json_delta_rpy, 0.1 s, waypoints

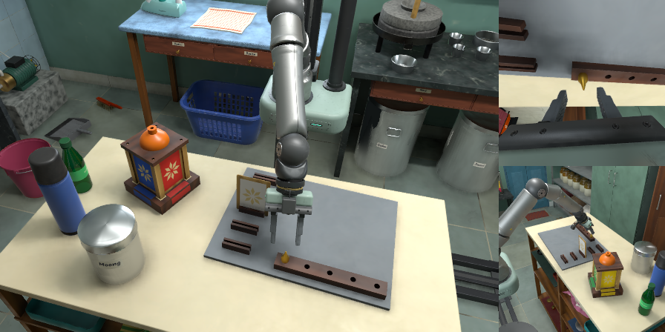R 714 115 95, 51 9 -86, -16 99 0, 49. Camera 1318 181 884, -71 -19 -67, -26 96 1

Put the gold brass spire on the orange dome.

{"arm": {"position": {"x": 3.2, "y": 3.7, "z": -7.2}, "rotation": {"roll": 0.0, "pitch": -0.2, "yaw": 0.0}}}
